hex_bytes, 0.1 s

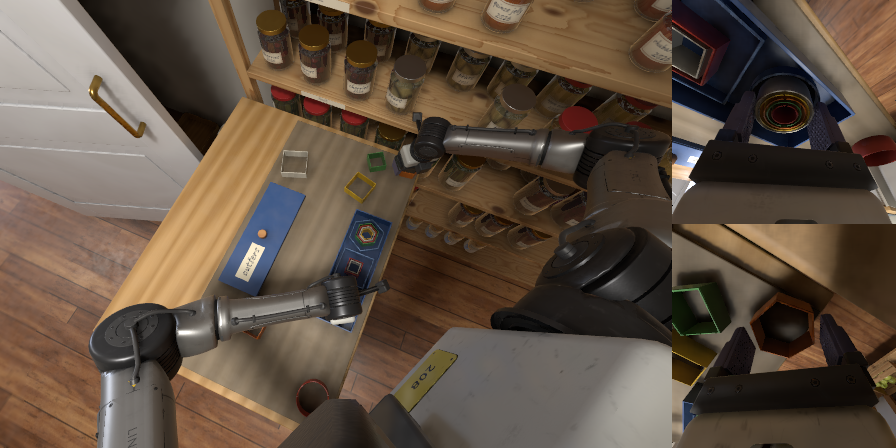R 221 749 433, -4 99 16, 97 0 26, 81. L 9 744 39, 0 100 0, 13 0 -99, 65. Base. Camera 794, 0 95 32, 100 0 0

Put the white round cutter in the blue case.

8068008017FE80180E7248017FB806800800800334800800800
